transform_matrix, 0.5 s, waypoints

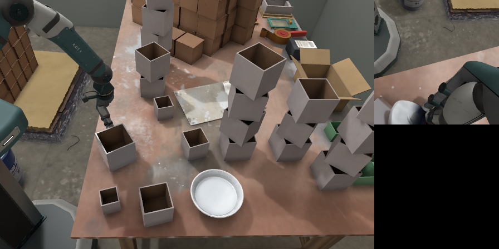R 247 421 848, 52 -31 -80, -69 41 -60, 0, tips 12 37 124, 23 45 124, 5 49 126. Base. Camera 780 -154 1709, -23 63 -74, 91 42 8
matrix: -0.513 -0.686 0.515 0.247 -0.858 0.407 -0.313 0.421 0.005 -0.603 -0.798 0.848; gripper: 0.000; thumb: 0.012 0.037 0.124; index: 0.023 0.045 0.124; middle: 0.005 0.049 0.126
base: 0.000 0.000 0.000

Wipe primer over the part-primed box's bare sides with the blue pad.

matrix: -0.512 -0.685 0.518 0.231 -0.859 0.409 -0.308 0.400 -0.001 -0.603 -0.798 0.799; thumb: 0.017 0.053 0.118; index: 0.020 0.038 0.121; middle: 0.004 0.042 0.122
